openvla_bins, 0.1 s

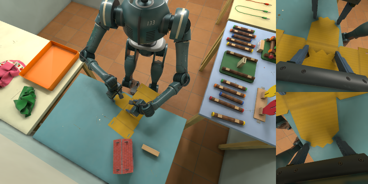R -157 29 1012, 3 42 91, -58 74 -33, 81. L -48 97 970, -51 -5 86, 60 -74 32, 77. Base. Camera 945, -3 -41 -91

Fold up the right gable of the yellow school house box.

128 128 130 128 128 128 188 128 128 128 128 128 128 171 128 128 128
